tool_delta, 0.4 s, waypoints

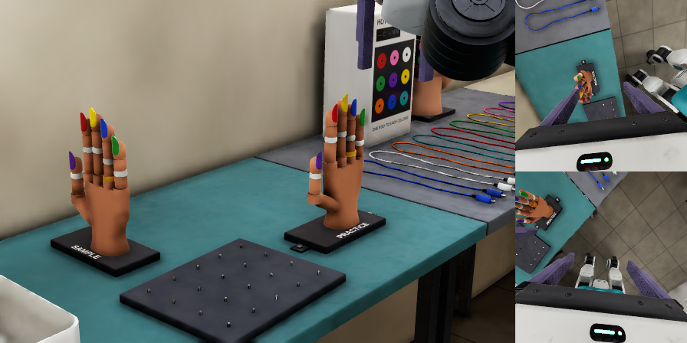R 442 204 1162, 0 100 0, 100 0 -9, 128. L 212 260 1263, 0 100 0, 68 0 -73, 108. Camera 553, 0 32 95, 100 0 0

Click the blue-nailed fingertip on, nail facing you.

R500499500 L502520496500501500520
